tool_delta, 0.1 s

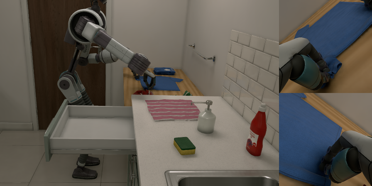R 109 684 2108, -2 100 -1, 100 2 6, 0, tips 19 63 147, 32 62 152, 5 65 153. L 1 681 2398, 0 100 0, -99 0 16, 0, tips 22 -59 150, 28 -74 156, 6 -59 150. Base. Camera 1503, 2 33 94, 100 -5 0

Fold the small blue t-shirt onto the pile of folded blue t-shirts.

R500500501t507519490i497482491m502490496 L500500502500500500500t504475487i500530487m501503498 B500500500
